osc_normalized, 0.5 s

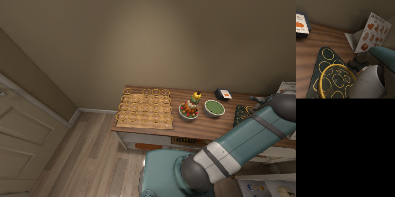R 484 -551 237, 0 0 -100, 59 -81 0, 75, tips 15 2 125, 21 94 126, 4 91 125. Base. Camera 16 180 858, 63 6 -77, 10 -100 0

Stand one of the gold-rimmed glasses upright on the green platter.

[-0.204, -0.226, -0.567, -0.008, 0.003, -0.109, -0.25, 0.000, 0.000, 0.000, 0.000, 0.000, 0.000, 0.000, 0.000, 0.000, 0.000, 0.000, 0.000]
